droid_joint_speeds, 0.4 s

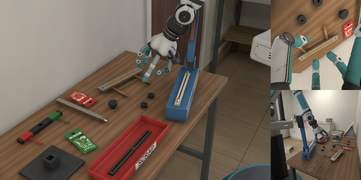R joints -41 33 122 2 -5 20, 480 362 124, 38 32 -87, 85 25 46, 54, tips 0 -35 147, 113 -37 129, 21 29 147, -20 28 147, -112 -36 129. Torso joints 730. Base. Camera -346 1079 731, 66 -52 -54, -63 -78 -3

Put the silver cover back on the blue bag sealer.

[0.14, 0.48, -1.09, -0.16, 1.21, 0.36, 0.66, 0.000, 0.000, 0.000, 0.000, 0.000, 0.000, 0.000, 0.000, 0.000, 0.000, 0.000, 0.000, 0.000, 0.000, 0.000, 0.000, 0.000, 0.000, 0.000]
